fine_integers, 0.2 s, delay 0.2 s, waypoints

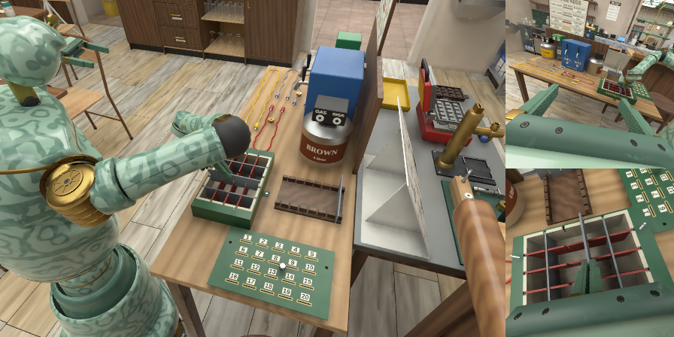R 484 -200 86, 29 -50 -81, -87 -50 -1, 3. L 377 362 331, 66 -72 -21, -74 -67 -1, 110. Base. Camera 73 -750 769, 50 52 -69, 73 -69 0
48372,-19962,8594,23668,-13720,7618,284,37677,36210,33133,19371,-8617,15663,11000,0,0,0

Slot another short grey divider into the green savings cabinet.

48372,-19962,6094,23748,-13615,7673,0,37684,36208,33114,19371,-8618,15669,11000,6,8,8
